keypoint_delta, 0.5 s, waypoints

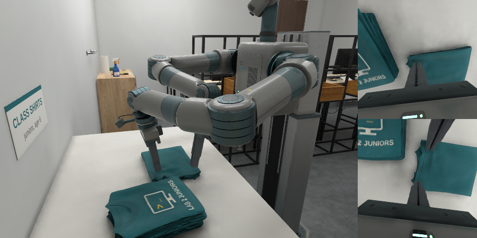R 55 434 780, -16 98 -6, -31 0 95, 2. L -79 437 759, 17 98 5, -30 0 95, 3. Base. Camera 489, 0 32 95, 100 0 0

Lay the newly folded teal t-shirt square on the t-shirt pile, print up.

R485480552505500488496499516 L483479548497500515505500487 B500501500
